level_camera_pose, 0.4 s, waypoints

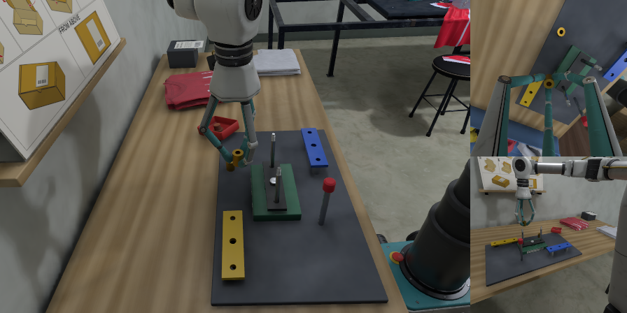R -11 403 477, -1 100 -1, 100 1 -1, 17, tips 0 -15 198, 13 7 199, -13 7 199. Camera 542, -2 64 77, 100 4 0
R497601369499600499600501499017t500500500i500500500m500500500

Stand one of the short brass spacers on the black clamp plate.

R516594361500600500600500500002t500505498i491496497m510497496
